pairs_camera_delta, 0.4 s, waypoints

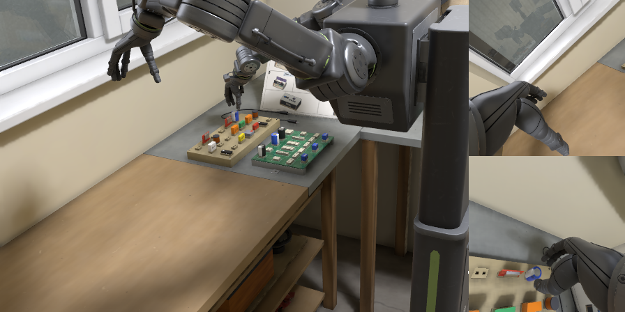R 1 -174 1934, 9 90 43, -47 -34 81, 33, tips 13 17 104, 20 62 105, 5 62 106, -8 34 56, -18 33 50. L -206 -172 1244, 9 89 44, 86 16 -49, 81, tips 13 10 103, 18 -89 104, 3 -90 105, -11 -90 102, -24 -88 86. Base. Camera 796, -9 -89 -44

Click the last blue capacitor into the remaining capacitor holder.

R: position x=+2 y=+30 z=+17 rotation rx=+0.3 ry=-0.3 rz=-0.1 grip=+1 thumb thumb_x=+0 thumb_y=+0 thumb_z=+0 index index_x=+0 index_y=+0 index_z=+0 middle middle_x=+0 middle_y=+0 middle_z=+0 ring ring_x=+0 ring_y=+0 ring_z=+0 little little_x=+0 little_y=+0 little_z=+0 | L: position x=+0 y=+0 z=+0 rotation rx=+0.0 ry=+0.0 rz=-0.1 | base forward=+0 left=+0 turn_left=+0.0
